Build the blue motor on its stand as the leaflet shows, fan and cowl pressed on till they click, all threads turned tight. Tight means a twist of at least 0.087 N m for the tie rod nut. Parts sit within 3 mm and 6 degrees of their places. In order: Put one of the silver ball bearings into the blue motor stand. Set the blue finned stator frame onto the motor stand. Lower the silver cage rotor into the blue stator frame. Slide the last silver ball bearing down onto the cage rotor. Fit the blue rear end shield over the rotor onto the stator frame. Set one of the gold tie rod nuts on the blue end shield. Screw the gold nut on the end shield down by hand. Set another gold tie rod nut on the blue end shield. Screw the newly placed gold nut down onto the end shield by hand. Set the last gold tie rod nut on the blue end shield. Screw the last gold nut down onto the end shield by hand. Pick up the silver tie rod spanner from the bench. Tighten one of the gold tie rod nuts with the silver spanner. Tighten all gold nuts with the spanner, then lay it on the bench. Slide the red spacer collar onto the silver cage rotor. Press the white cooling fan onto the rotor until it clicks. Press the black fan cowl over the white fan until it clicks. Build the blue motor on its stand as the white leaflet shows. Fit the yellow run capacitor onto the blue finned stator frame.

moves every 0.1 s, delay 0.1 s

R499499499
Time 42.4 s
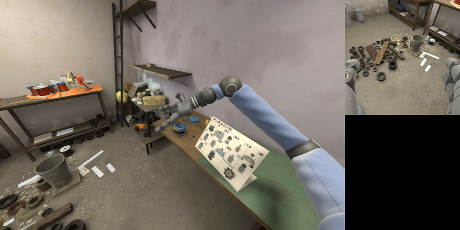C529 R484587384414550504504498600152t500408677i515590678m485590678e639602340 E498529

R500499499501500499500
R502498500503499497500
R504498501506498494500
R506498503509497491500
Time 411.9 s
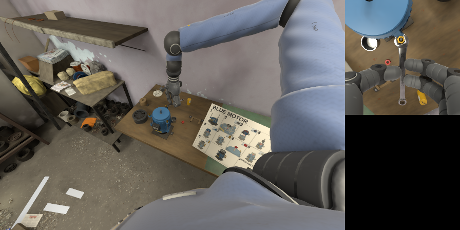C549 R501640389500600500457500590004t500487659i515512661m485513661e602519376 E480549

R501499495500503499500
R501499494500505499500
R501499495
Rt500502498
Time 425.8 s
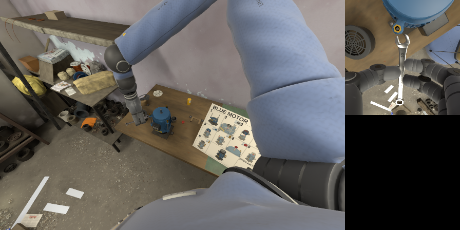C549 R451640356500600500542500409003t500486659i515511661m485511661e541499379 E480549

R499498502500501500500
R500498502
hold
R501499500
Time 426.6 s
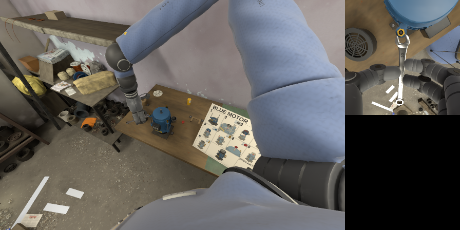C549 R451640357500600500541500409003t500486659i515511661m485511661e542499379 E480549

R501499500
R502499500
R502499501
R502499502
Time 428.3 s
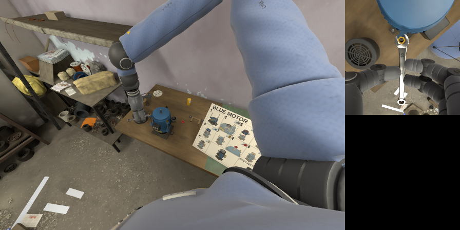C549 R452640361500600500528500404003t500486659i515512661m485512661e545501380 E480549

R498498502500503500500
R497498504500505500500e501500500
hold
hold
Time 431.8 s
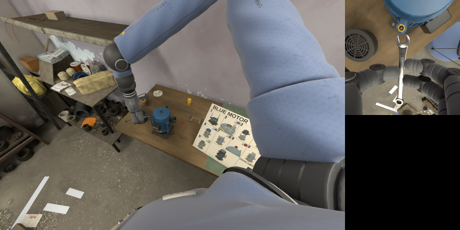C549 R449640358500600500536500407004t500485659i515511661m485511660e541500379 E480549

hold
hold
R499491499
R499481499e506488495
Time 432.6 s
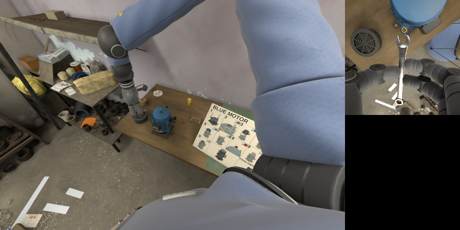C549 R451625361500600500541500409004t500485659i515511661m485511660e548490375 E480549

R529497540500494500500e535502501
R530507541500494500500e532508503
R530511540500494500500e528510503
R529511539501495499500
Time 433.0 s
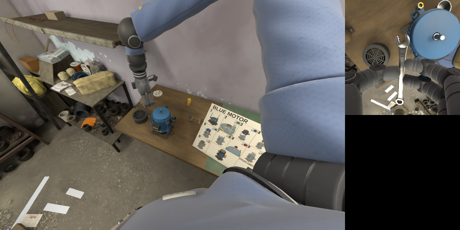C549 R464627379499600499550499413004t500485659i515512661m485511661e562492375 E480549

R530510538501495499500
R532510537501494500500
R536511534501494500500e536525506
R540512530501495500500e538527505
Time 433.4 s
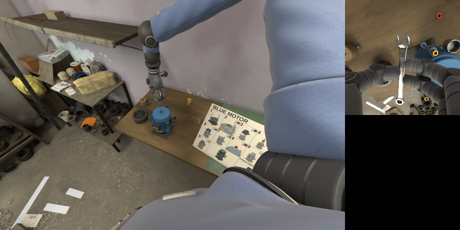C549 R479632396500600499557500418004t500485659i515512661m485511661e576498376 E480549

R543513522501495500500e542527502
R546513515501494499500e546529500
R548513510501494499500
R548513507501495500500
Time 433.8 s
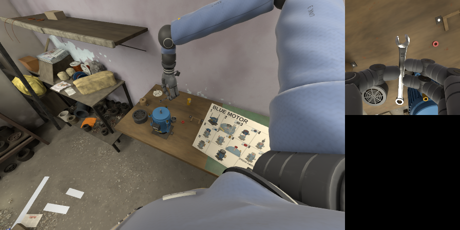C549 R499639404500600499564500423004t500485659i515512661m485511661e595509375 E480549

R548513507501495500500
R549514507500495499500e544526490
R549513507500494499500e544528488
R549514507500494499500e542521485
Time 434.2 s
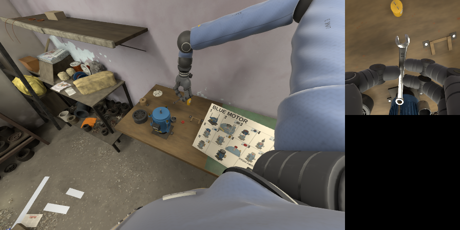C549 R521646407499600499570500429004t500485659i515512661m485511661e615519370 E480549

R549513507501495499500e537514483
R549513506501495499500e535513482
R548513505501495500500
R548513504500494500500e538527480
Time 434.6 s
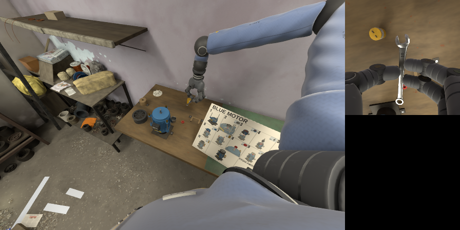C549 R543652410499600500576501435004t500485659i515512661m485511661e631525361 E480549

R550513498500494499500e539528477
R550513491500495499500
R547511483501495499500
R545509477501494499500
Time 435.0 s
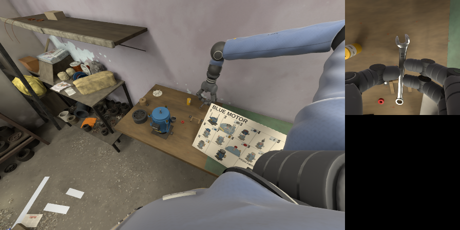C549 R564659407499600500581500442004t500485659i515512661m485511661e648535349 E480549

R543508472500494499500
R542509470500495500500
R542510470500495500500
R542509470500495499500
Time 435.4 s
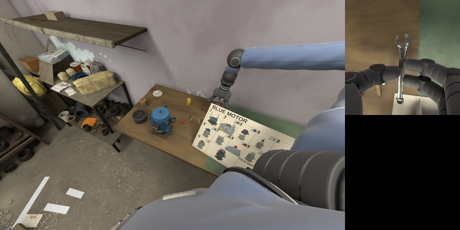C549 R583663395499600500586501449004t500485659i515512661m485511661e665545331 E480549

R541510470500494499500
R539513472500494499500
R530519479500495499500
R518523487500496499500
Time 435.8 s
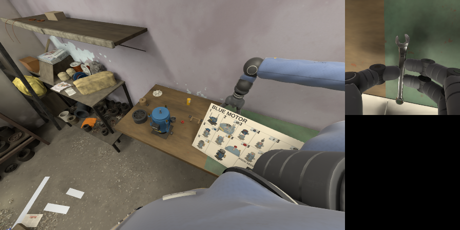C549 R600670384499600500590501456004t500485659i515512661m485511661e676556313 E480549

R507521494
R501516497
R499507499500500500500
hold
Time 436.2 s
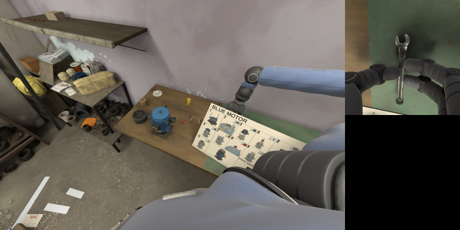C549 R602678382500600500591500458004t500485659i515512661m485511661e676558313 E480549

R500498498
hold
R499499499
R498502498
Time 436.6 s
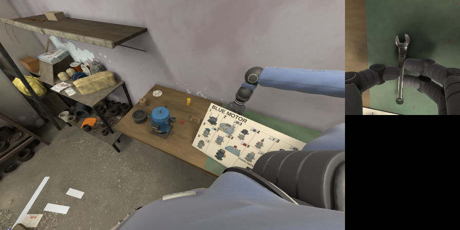C549 R602678382500600500591500458004t500485659i515512661m485511661e676558313 E480549

R497506495
R497508495t500505496m500499500
R498507495
hold
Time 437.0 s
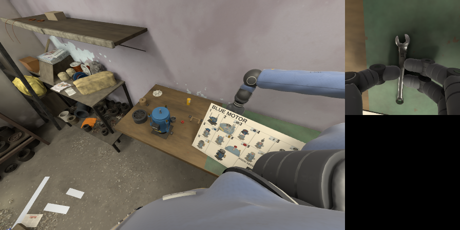C549 R601681381500600500591500458004t500485659i515512661m485511661e676558313 E480549

R499499498
hold
hold
hold
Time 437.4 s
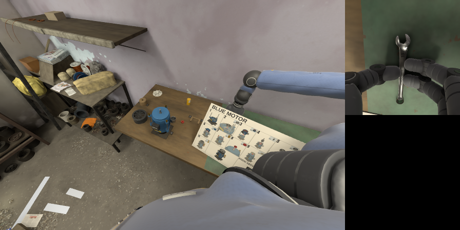C549 R601682381500600500591500458004t500485658i515512661m485512662e676558313 E480549

hold
R499498500
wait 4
R500500498500499499500
R500501498
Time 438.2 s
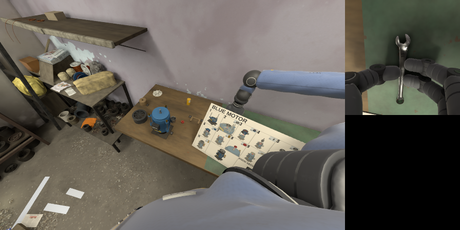C549 R601682381500600500591500458004t500486658i515512661m485512662e676558314 E480549

R499501499
R499501499
R499502499
R500498499t500504498i500495497
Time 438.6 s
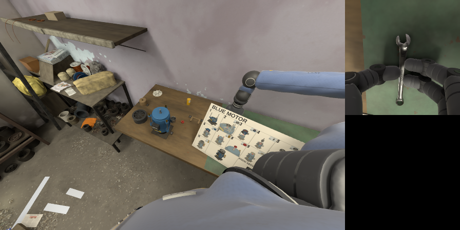C549 R601683381500600500591499459004t500485658i515512661m485512661e675558315 E480549

hold
hold
hold
hold
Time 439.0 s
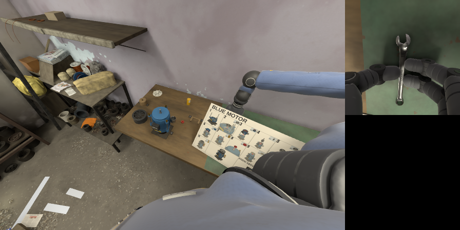C549 R601682381500600500591499459004t500485658i515512661m485511661e675558314 E480549

hold
Rt500503498i500496497m500499500
Rt500501499i500498499
Rt500499500i500501500m500501500
Rt500498500i500502500m500502500
Rt500497500i500504500m500504500
Rt500493500i500508500m500509500
Rt500490500i500512499m500512499
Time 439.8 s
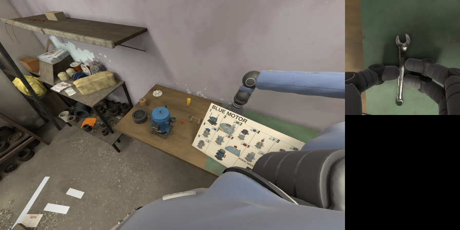C549 R601683381500600500591499459009t500483658i515515661m485514661e675558314 E480549

Ri500509499
hold
hold
hold
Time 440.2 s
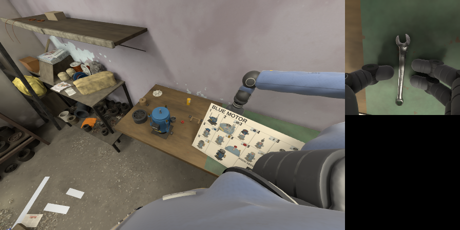C549 R601683381500600500591499459029t500474658i515525660m485525660e675558314 E480549

hold
hold
R499494498
R499489498
R499487499
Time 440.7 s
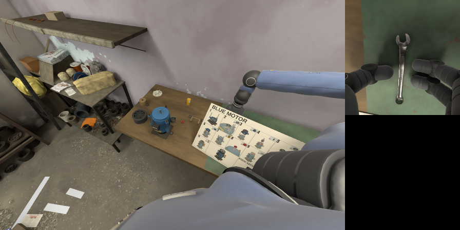C549 R601681381500600500591500459029t500473658i515525660m485525660e676558313 E480549

R499488499
R499492499
R500496499
hold
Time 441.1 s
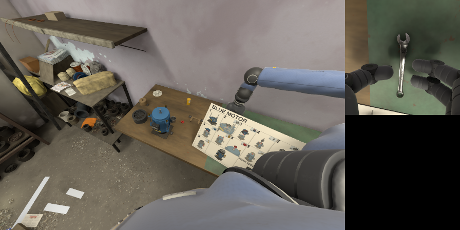C549 R601678381500600500591500459029t500473658i515525660m485525660e676558313 E480549

hold
R497491499500501500500t500498500i500502500m500502500
R493482501
R481479507500502500500i500502500m500502500
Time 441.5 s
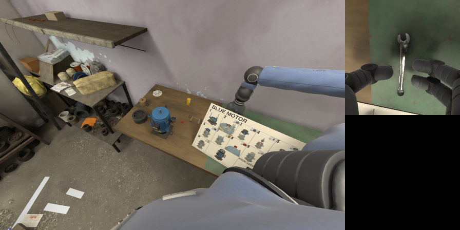C549 R600674381500600500591500458032t500472658i515526660m485526660e676557313 E480549

R468481512500503500500
R458486517500503500500
R452490519500503500500
R450492520500503500500
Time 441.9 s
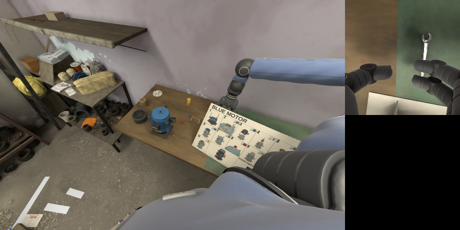C549 R583668389501600500589499454033t500472658i515527660m485527660e666550330 E480549

R450493519500503500500
R450493514500503501500
R448493508501503501500
R448493500501503501500
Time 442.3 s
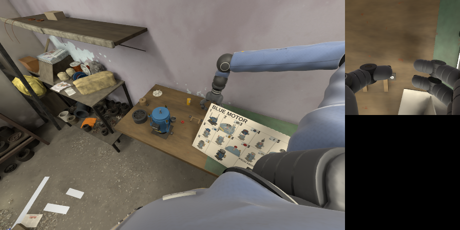C549 R561666395501600500586499449033t500472658i515527660m485527660e650544349 E480549

R447492493500503501500
R448493485500503501500e468492527
R449493481500503500500e466492527
R451494479500503500500e467495525
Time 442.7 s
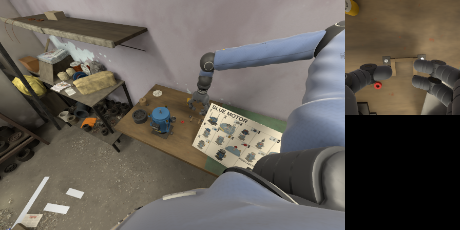C549 R539664391501600500584499445033t500472658i515527660m485527660e634540362 E480549

R452496479500503501500e466496523
R456501481500503501500e468499521
R464505485500503501500e470502518
R478509490
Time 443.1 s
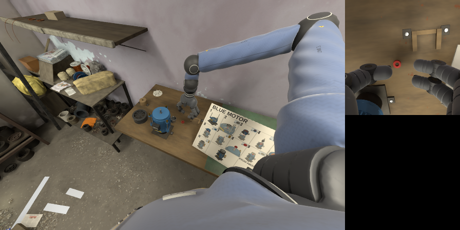C549 R520664383501600501581500441033t500472658i515527660m485527660e619538373 E480549

R491511495500501501500
R498507497
R499501498
R499499499500500500500
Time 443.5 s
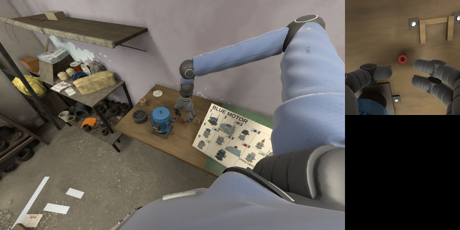C549 R518668382500600501580500441033t500472658i515527660m485527660e616540374 E480549

hold
R499500499
R499506499
R500515499
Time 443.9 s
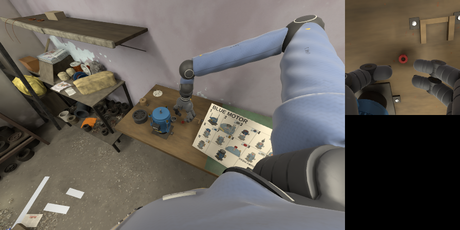C549 R518669382500600500580500441033t500472658i515527660m485527660e616541375 E480549

R500523499
R499527500500500500500
R499524499
R499516499500500500500e497508502
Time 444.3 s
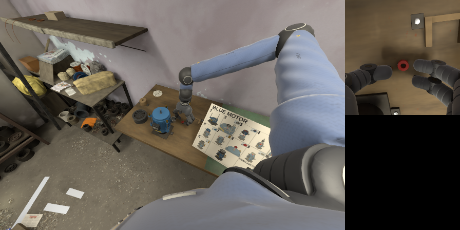C549 R518681383500600500580500441033t500472658i515527660m485527660e614548376 E480549

R500507499e500503500
R499500499
hold
hold
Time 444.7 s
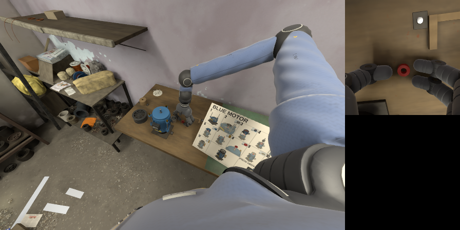C549 R518682383500600500580500441033t500472658i515527660m485527660e613547377 E480549

Rt500505500i500496500m500496500
R500498499t500506500i500495500m500495500
Ri500495500m500495500
R500498498t500503500i500495500m500495500
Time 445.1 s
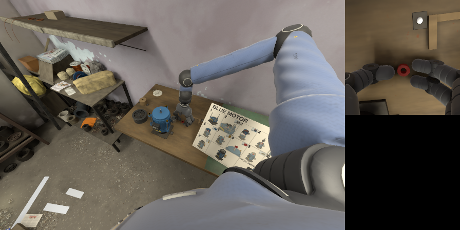C549 R518682383500600500580500441024t500477658i515523660m485523660e614547376 E480549

Ri500495500m500495500
Rt500502500i500495500m500495500
Rt500503500i500495500m500495500
Rt500504500i500495500m500495500
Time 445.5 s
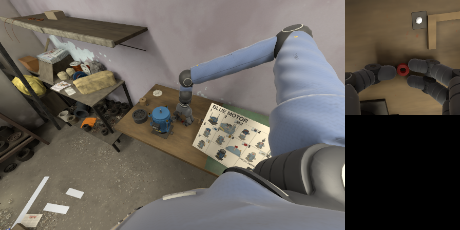C549 R518682382500600500580500441016t500479659i515517660m485517660e614547376 E480549

Rt500504500i500495500m500495500
Rt500504500i500495500m500495500
Rt500500499i500499500m500499500
Rt500502498i500498498m500498498
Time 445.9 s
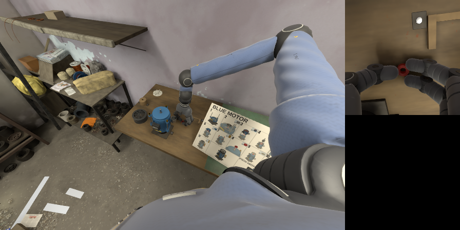C549 R518681383500600500580500441010t500482659i515514661m485514661e614547376 E480549

Rt500504497i500496496m500497497
Rt500505497i500495496m500496497
Ri500495497m500496498
hold
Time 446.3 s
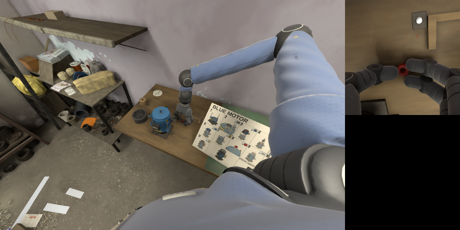C549 R518682383500600500580500441010t500482658i515515660m485513660e614547376 E480549

R499495499
R499487499t500505498
R499476499
R500465499
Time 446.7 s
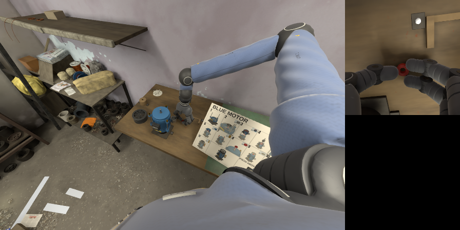C549 R518676382500600500580500441010t500482658i515515660m485513660e615545375 E480549

R500456499e508477493
R499450498e508473492
R496447498e504474493
R492448495e499475495
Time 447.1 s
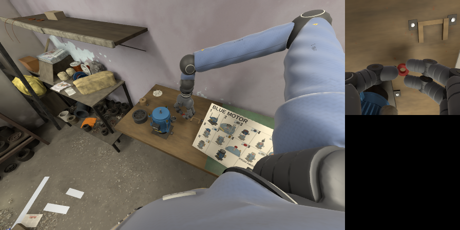C549 R518656382500600500580500441010t500482658i515515660m485513660e618534372 E480549

R484450492e493473498
R475455488
R467461485e472468505
R461466482e461451503
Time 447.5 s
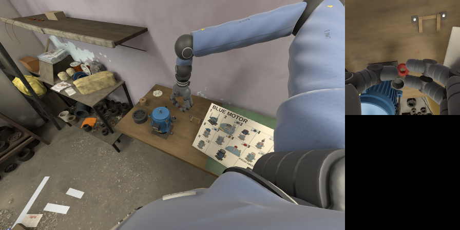C549 R508637378500600500580500440010t500482658i515515660m485513660e610521373 E480549

R459469480e457449501
R459471480e461464502
R462473481e467479503
R467476484e472485502
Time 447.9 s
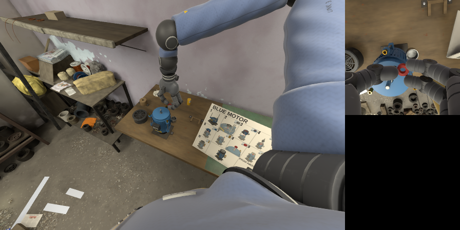C549 R491625370501600500580500440010t500482658i515515660m485513660e592503374 E480549

R473480487
R480486490
R488491493
R495496497
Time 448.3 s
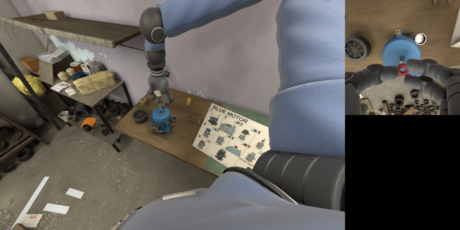C549 R482618366500600500580500440010t500482658i515515660m485513660e584498374 E480549

hold
hold
hold
R499504498
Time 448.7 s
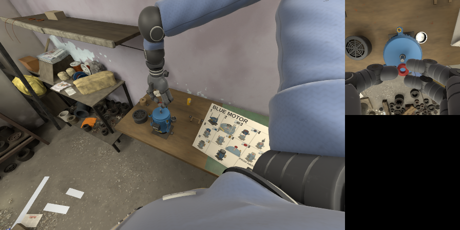C549 R482618366500600500580500440010t500482658i515515660m485513660e584498374 E480549

R499511498501499501500
R499516499
R500518499501500501500
R499516499e501510504
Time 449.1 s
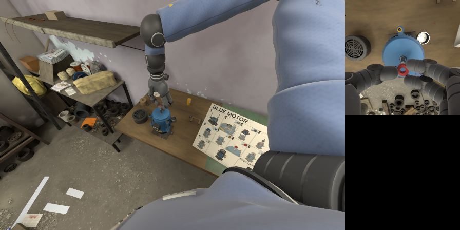C549 R482625367499600501581501441010t500482658i515515660m485513660e583503377 E480549

R499511498
R499504498
hold
hold
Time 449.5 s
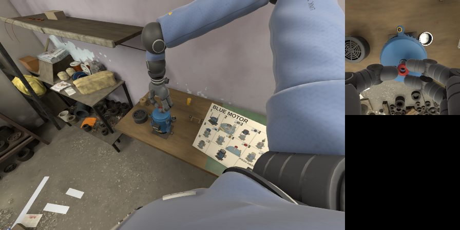C549 R482628367499600501581502441010t500482658i515515660m485513660e583504377 E480549

hold
R500500499
R500501499501500501500
R499502499
R499503499
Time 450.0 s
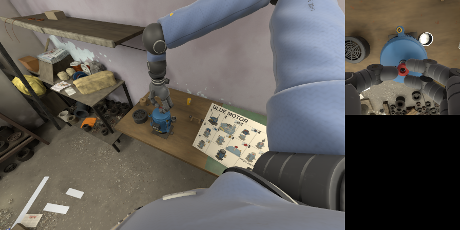C549 R482629367498600502581503441010t500482658i515515660m485513660e583504377 E480549

R499503499
R499503498
R500504498
R500504499
